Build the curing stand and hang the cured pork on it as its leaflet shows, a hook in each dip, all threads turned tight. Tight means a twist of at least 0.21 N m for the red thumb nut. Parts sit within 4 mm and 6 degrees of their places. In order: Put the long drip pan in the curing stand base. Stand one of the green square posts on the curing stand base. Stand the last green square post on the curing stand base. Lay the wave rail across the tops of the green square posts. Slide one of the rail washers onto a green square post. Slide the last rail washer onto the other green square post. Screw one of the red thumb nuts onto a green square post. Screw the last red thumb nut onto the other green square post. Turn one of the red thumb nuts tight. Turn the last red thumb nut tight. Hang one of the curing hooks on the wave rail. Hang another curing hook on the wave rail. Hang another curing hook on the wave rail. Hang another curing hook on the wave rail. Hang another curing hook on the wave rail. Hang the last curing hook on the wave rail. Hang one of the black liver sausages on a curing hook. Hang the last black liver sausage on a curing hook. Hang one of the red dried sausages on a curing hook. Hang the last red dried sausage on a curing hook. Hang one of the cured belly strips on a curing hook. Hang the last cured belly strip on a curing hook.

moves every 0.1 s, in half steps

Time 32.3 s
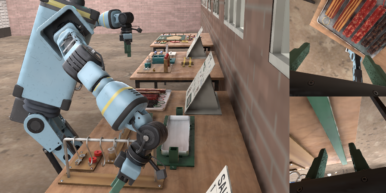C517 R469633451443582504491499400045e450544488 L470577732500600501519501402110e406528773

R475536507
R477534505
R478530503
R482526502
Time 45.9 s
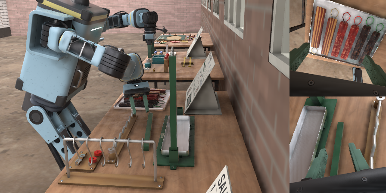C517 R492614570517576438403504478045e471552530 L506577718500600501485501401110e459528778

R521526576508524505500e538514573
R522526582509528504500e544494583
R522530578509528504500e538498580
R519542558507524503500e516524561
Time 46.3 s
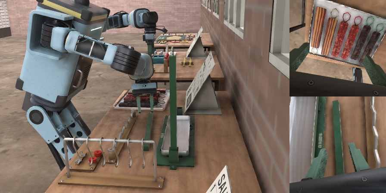C517 R497620587503580441400502497045e480553547 L506577718500600501485501401110e459528778

R515556536505520504500e499542540
R507554507504512502500
R502542487
R501522486
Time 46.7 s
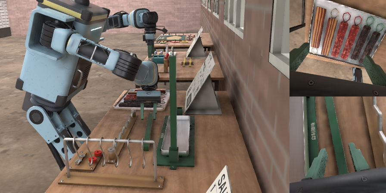C517 R499631590495582442400499507045e479560552 L506577718500600501485501401110e459528778

hold
hold
hold
R499514491
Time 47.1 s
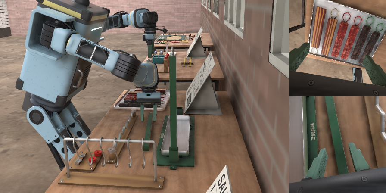C517 R499632589496582443400500507045e479560551 L506577718500600501485501401110e459528778

R498528482502500499500
R499536475
R500534477
R499530479
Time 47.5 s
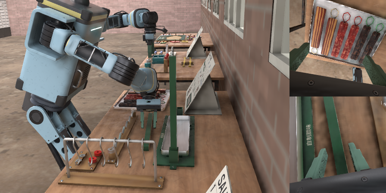C517 R499638584496582443400500507045e477563549 L506577718500600501485501401110e459528778

R498524482
R499514491
hold
hold
R500500500500500500460
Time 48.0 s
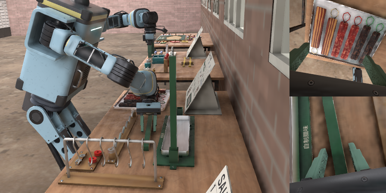C517 R498642582496582443400500507045e475565548 L506577718500600501485501401110e459528778

R500500500500500500460
R500500500500500500461
hold
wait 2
R500496500
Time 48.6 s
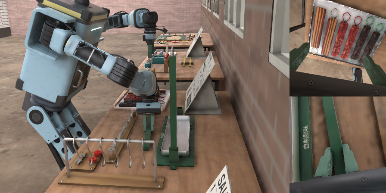C517 R498642582496582443400500507022e475565548 L506577718500600501485501401110e459528778

R501476502e507482493
R502450503503500498500e509470485
R506434513512500497500e505464474
R506432522521502496500e500464469
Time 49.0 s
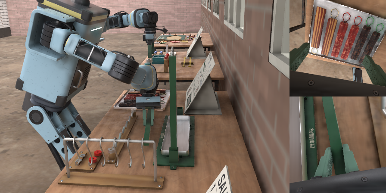C517 R499633583497585447400501507022e477559544 L506577718500600501485501401110e459528778

R507444524521500496500
R507462519517500497500
R503482512511500498500
R502492503
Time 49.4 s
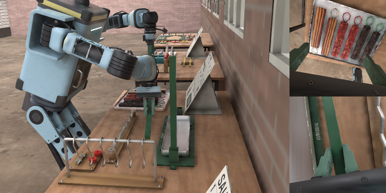C517 R500625587500591458400503507022e476555540 L506577718500600501485501401110e459528778

hold
hold
R504484510509500499500
R506466522520500497500
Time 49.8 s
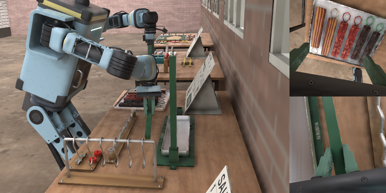C517 R501623588500592460400503507022e476555539 L506577718500600501485501401110e459528778

R511452529527500495500
R513446532532500495500
R518442536535500495500
R520442537535500495500e490478473
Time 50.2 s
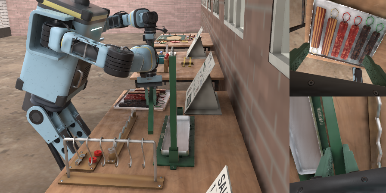C517 R503614594503598479400505508022e473551533 L506577718500600501485501401110e459528778

R524442535536500494500e489480474
R524444532536500494500e487486475
R525444534536500497500
R529446532536500497500
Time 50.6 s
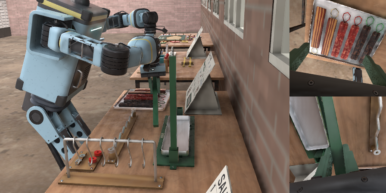C517 R509600602508599509401507510022e471548528 L506577718500600501485501401110e459529778

R532446532536500494500
R530448531536502494500
R530448531536500497500
R532452530536500497500
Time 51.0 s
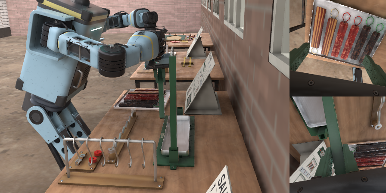C517 R516589609511593535401508512022e468549525 L506577718500600501485501401110e459529778

R535456530536500494500
R537460529536500494500
R538464528536500497500e497514502
R538468528536500497500e497518507
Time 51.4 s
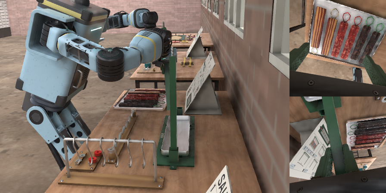C517 R523581614514582556401508513022e467552525 L506577718500600501485501401110e459529778

R538470528537500496500e496524509
R538474528537500496500
R539484525535500495500
R537496522531500497500
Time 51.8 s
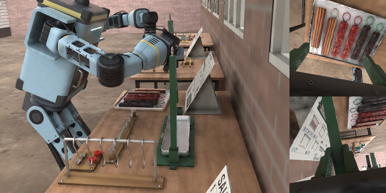C517 R532576621517561578401507515022e467559528 L506577718500600501485501401110e459528778

R524520513522500498500
R511538507
R501530502
hold
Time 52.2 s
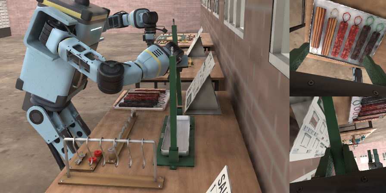C517 R536581623517553583401507516022e466565531 L506577718500600501485501401110e459528778

hold
R500498500
R500500500502500499500
R500504500503500501500
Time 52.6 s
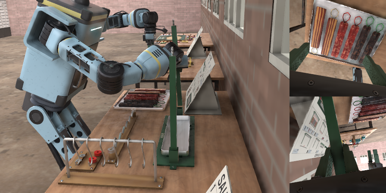C517 R536582623517552583402507516022e465565531 L506577718500600501485501401110e459528778

R500510500
R498512501
R498514501502502499500
R500510500
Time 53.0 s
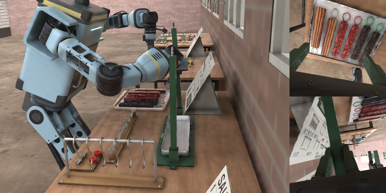C517 R536585623518552584402507517022e465567531 L506577718500600501485501401110e459528778

R499506498501500502500
R496502498
R494502499
R495500496
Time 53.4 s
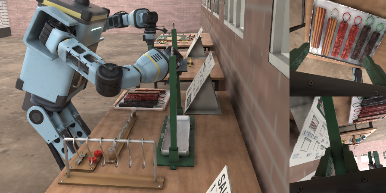C517 R535585622517552584402506517022e464567531 L506577718500600501485501401110e459528778

R495500496
R495502496
R497504499
R506506506497500507500
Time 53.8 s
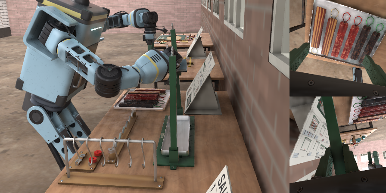C517 R535586622518551584402507517022e463568530 L506577718500600501485501401110e459528778

R513506510494500509500
R516508514493500511500
R517502513493500511500
R510498508
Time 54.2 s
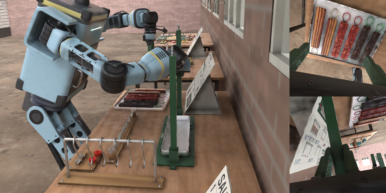C517 R538587625513557581401500516022e468566535 L506577718500600501485501401110e459528778

hold
R500498500
hold
R501500502
R501512502
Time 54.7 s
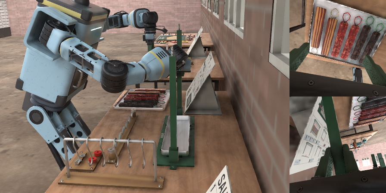C517 R538587625513557581401500517022e469565535 L506577718500600501485501401110e459528778

R500526500
R500534500
R500532500
R500532500
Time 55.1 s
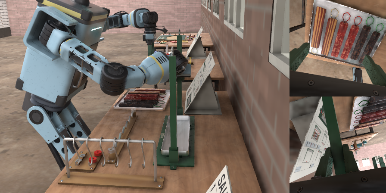C517 R538594625513557581401500516022e467568537 L506577718500600501485501401110e459528778

R500528500
R500516500
hold
hold
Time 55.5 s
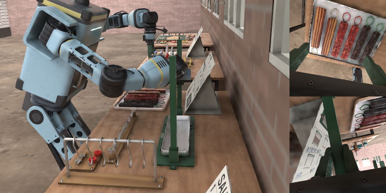C517 R538598625513557581401500516022e467570537 L506577718500600501485501401110e459528778

R500500500500500500523
hold
R500502500
hold
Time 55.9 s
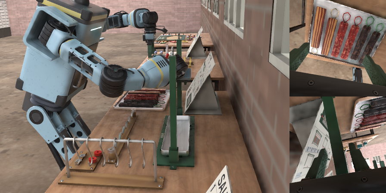C517 R538598625513557581401500516045e467570537 L506577718500600501485501401110e459528778

R500498496 L500502496500502500460
R496484474e494486475 L495508480500510500460
R491470451498498497491 L488514461500520500460
R482470440495492489500 L482520440500528500460
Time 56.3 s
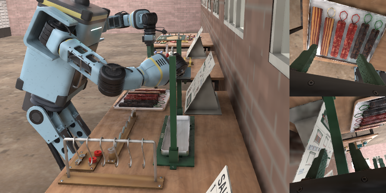C517 R537595619514557581401501516039e465568533 L504579714500600501478501403074e461529777

R475480440491486482500 L479526428498534501461
R471494450486482478500 L479530424498536501500
R470504459484478474500 L479528424500536500500
R471510464486476473500 L479528424500536500500e561508458
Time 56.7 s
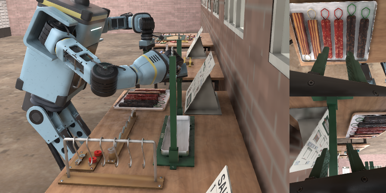C517 R531592608513563577402518502036e460565524 L500585698500600501453501412035e473531769

R472512466486476473500 L479528424498538501500e561508451
R472512466485476476500 L477528425498538501500e559512447
R469512465484474477500 L477530425498536501500e559516443
R472508466485474476500 L480528425498536501500
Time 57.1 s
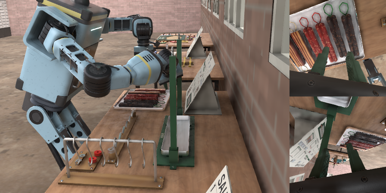C517 R525595601512569572408535482036e455564519 L495591682500600501431500428035e486533758

R472510466485474476500 L479528424500536500500
R471510464485474476500 L479528424499536498500
R471510464485474476500 L477528425497536499500
R470510467486472478500 L477528425498538501500
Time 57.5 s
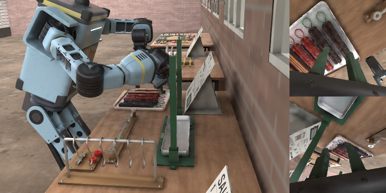C517 R519597593511575566421547460036e449562514 L490597665500600500414500450035e497538742

R470510467485472479500 L479528424500538500500e539516418
R471512464485472479500 L479528424500536500500e532516415
R471510464486470481500 L479528424498536501500e526518416
R471510464487470482500 L477528425498536501500
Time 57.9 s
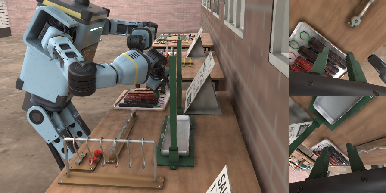C517 R512599586510580559440552439036e444560509 L485603649500600500403500475035e504542723

R471510464486470481500 L477528425499536498500
R472510466486470481500 L479528424499536498500
R472510466487470482500 L478532426498536501500
R471510464485468483500e474482481 L481546434498532501500
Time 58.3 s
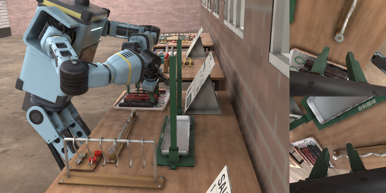C517 R506601578509585552463552423036e438558505 L480610633500600500400500502035e506547705

R471510464485468483500e475480482 L484560447500528500500
R472510466486468485500e475480482 L489562467499518498500
R470510467487468487500e474486485 L496554486
R471510464487468487500 L501532497
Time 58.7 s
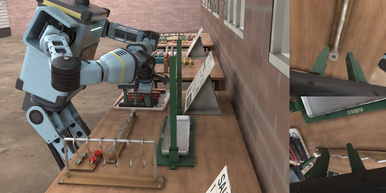C517 R499604571507589545489545411036e432554502 L478623625500600500401500516035e504554696

R471510464487468487500 L500510500
R471510464487466487500
R469510465487466487500
R471508464487466487500
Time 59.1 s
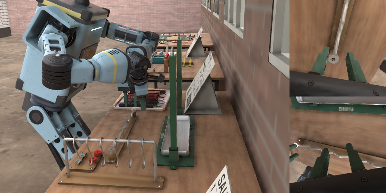C517 R493606563506593537516536408036e426551499 L478624625500600500401500516035e504555696

R472508466487466490500
R472510466488466491500
R471510464488466491500
R471510464487466490500
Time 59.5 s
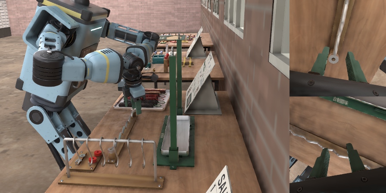C517 R487608555504595529542525413036e420547497 L478624625500600500401500516035e504555696

R471508464488464491500
R471508464489464493500
R471510464487466494500
R472510466487464494500
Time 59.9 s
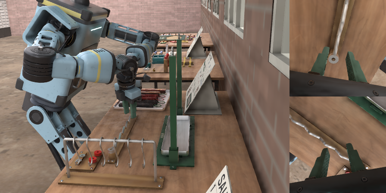C517 R480609548503598521565514425036e414543495 L478624625500600500401500516035e504555696

R472508466487464494500
R471508464488464496500
R471510464489464497500
R471510464489464497500
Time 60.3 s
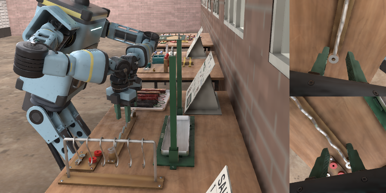C517 R474611540502599513584505445036e408539494 L478624625500600500401500516035e504555696

R471508464489464497500
R472508466489464497500
R472512466487464498500
R473526467488466500500
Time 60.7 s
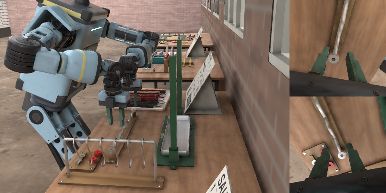C517 R467613532501600504595500470036e403535494 L478624625500600500401500516035e504555696

R477544470491470501500
R485554479496482500500
R492554491497492499500
R499534498
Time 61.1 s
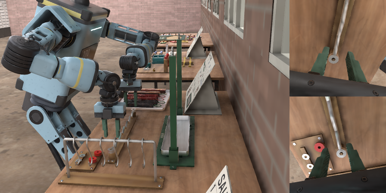C517 R464624528500600500599500485036e402537494 L478624625500600500401500516035e504555696

hold
hold
hold
R502516499 L503518505
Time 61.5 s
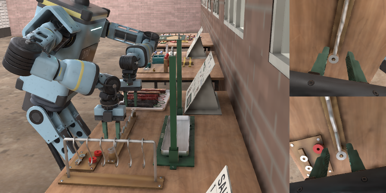C517 R464626528500600500599499485036e403537494 L478624625500600499401500516035e504555696

R502532499 L505536509502500499500
R502540499 L504542507
R502536499 L501538502
R500532500 L500532500
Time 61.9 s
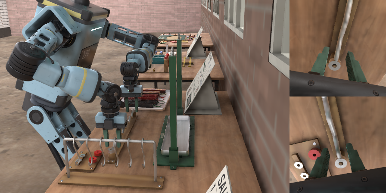C517 R464634528500600500599500485036e405541494 L479633626501600500401501516035e502559696

R498528501 L497526499
R500516500 L500514500
L500506500
hold
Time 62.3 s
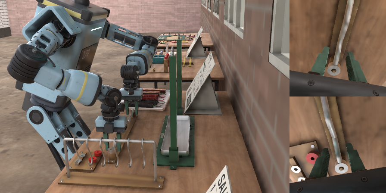C517 R464637528500600500599500485036e406543495 L479635626501600500401501516035e502561696

R500500500500500500464 L500500500501500502464
hold
hold
hold
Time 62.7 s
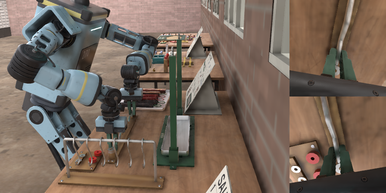C517 R464637528500600500599500485010e406543495 L479635626500600501401500516009e502561696

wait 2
R500498500 L500498500
R500488500 L500488500
R500474500 L500476500
R500466500 L500468500e510476501
